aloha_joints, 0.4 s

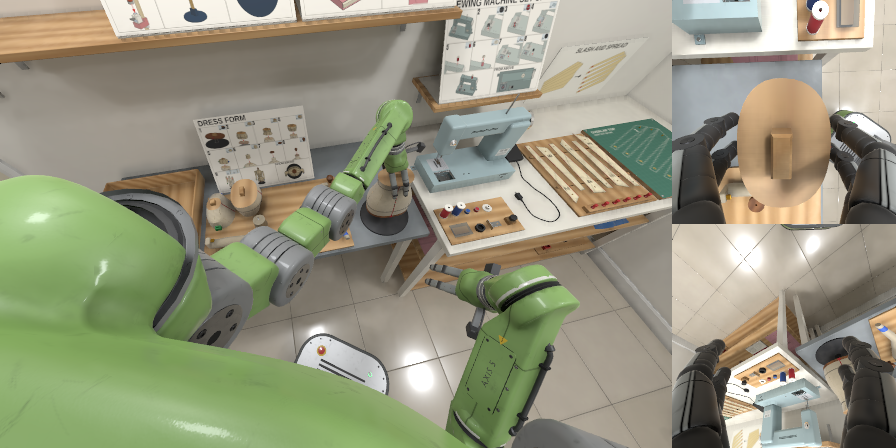R joints -5 -55 69 116 127 137 42, 371 -181 1028, 38 0 -93, 0 100 0, 126, tips 18 -74 147, 18 74 147, -18 74 147, -18 -74 147. L joints -9 41 20 45 52 -121 84, 681 62 971, 11 -19 -98, -85 -53 1, 99, tips 19 57 147, 18 -58 147, -18 -58 146, -18 57 147. Torso joints 760. Base. Camera 96 27 1592, 48 21 -85, 40 -92 0
[-0.151, 0.717, 0.344, 0.786, 0.901, -2.110, 1.471, 0.79, 0.019, 0.057, 0.147, 0.018, -0.058, 0.147, -0.018, -0.058, 0.146, -0.018, 0.057, 0.147, -0.083, -0.968, 1.207, 2.018, 2.209, 2.388, 0.738, 1.00, 0.018, -0.074, 0.147, 0.018, 0.074, 0.147, -0.018, 0.074, 0.147, -0.018, -0.074, 0.147, 0.760, 0.000, 0.000, 0.000]

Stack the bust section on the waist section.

[-0.150, 0.714, 0.372, 0.785, 0.924, -2.147, 1.497, 0.79, 0.019, 0.059, 0.147, 0.018, -0.058, 0.146, -0.018, -0.058, 0.146, -0.018, 0.058, 0.147, -0.083, -0.968, 1.206, 2.019, 2.210, 2.387, 0.738, 1.00, 0.018, -0.074, 0.147, 0.018, 0.074, 0.147, -0.018, 0.074, 0.147, -0.018, -0.074, 0.147, 0.760, 0.000, 0.000, 0.000]
